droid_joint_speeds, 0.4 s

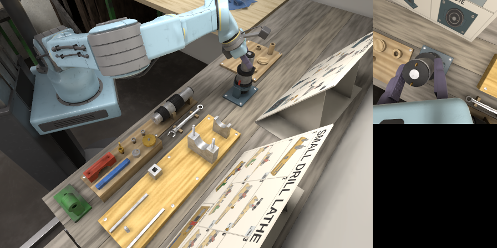R joints 66 65 83 108 96 -75 96, 623 -199 156, 54 -25 -80, -41 -91 1, 48. Torso joints 495. Base. Camera 254 -739 636, 17 60 -78, 95 -30 -2

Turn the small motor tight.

[-0.19, 0.16, 0.13, -0.75, 1.29, -0.54, -1.65, 0.33, -0.001, 0.000, 0.000, 0.000]
